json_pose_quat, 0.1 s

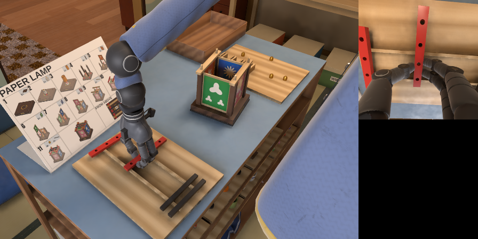R 627 132 39, 0 1 -100, -97 -24 0, 13, tips 0 -18 175, 15 18 177, -15 17 178. Base. Camera 29 404 797, 60 -43 -68, -58 -81 0
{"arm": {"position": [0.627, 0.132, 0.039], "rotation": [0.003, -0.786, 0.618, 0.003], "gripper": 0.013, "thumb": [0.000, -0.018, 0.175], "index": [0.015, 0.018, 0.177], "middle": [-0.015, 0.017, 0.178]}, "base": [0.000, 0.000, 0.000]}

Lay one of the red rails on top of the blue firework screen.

{"arm": {"position": [0.628, 0.132, 0.052], "gripper": 0.000, "thumb": [0.000, 0.010, 0.160], "index": [0.015, -0.005, 0.167], "middle": [-0.015, -0.005, 0.167]}}
